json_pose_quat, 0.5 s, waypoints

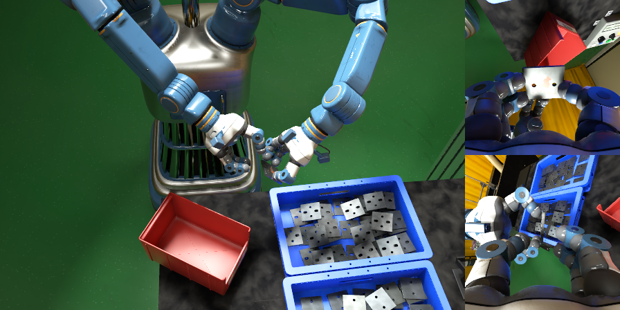R 533 127 825, 45 72 -53, 24 -67 -70, 33, tips 0 -28 116, 15 27 117, -15 27 117. L 553 185 799, 24 -67 -71, 96 7 26, 40, tips 0 31 108, 15 -31 111, -15 -31 109. Camera 1114 42 1637, -58 4 -81, 8 100 0
{"right": {"position": [0.533, 0.127, 0.825], "rotation": [0.407, -0.875, -0.014, -0.263], "gripper": 0.033, "thumb": [0.000, -0.028, 0.116], "index": [0.015, 0.027, 0.117], "middle": [-0.015, 0.027, 0.117]}, "left": {"position": [0.553, 0.185, 0.799], "rotation": [0.348, 0.664, 0.642, -0.157], "gripper": 0.040, "thumb": [0.000, 0.031, 0.108], "index": [0.015, -0.031, 0.111], "middle": [-0.015, -0.031, 0.109]}}

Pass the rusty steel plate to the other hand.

{"right": {"position": [0.551, 0.158, 0.802], "rotation": [0.409, -0.874, -0.022, -0.259], "gripper": 0.018, "thumb": [0.000, -0.019, 0.116], "index": [0.015, 0.020, 0.117], "middle": [-0.015, 0.020, 0.117]}, "left": {"gripper": 0.025, "thumb": [0.000, 0.016, 0.099], "index": [0.016, -0.016, 0.103], "middle": [-0.016, -0.023, 0.106]}}
